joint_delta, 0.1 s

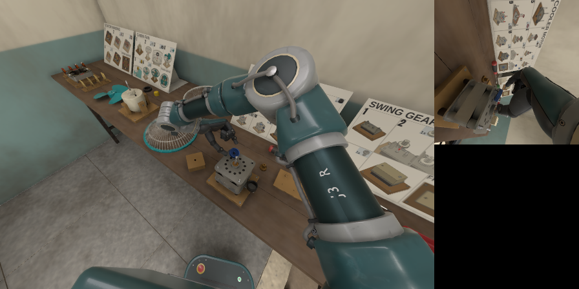R joints 108 -18 -126 74 94 -115 86, 472 41 149, -37 -73 -57, 89 -45 0, 31, tips 15 15 125, 15 79 125, 6 44 74, -10 40 66, -21 39 60. Torso joints 643. Base. Camera 130 16 561, 63 13 -76, 20 -98 0

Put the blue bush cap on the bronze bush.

R500503500505500501503499t500501500i500499500m500500500r500500500l500500500 B500500500
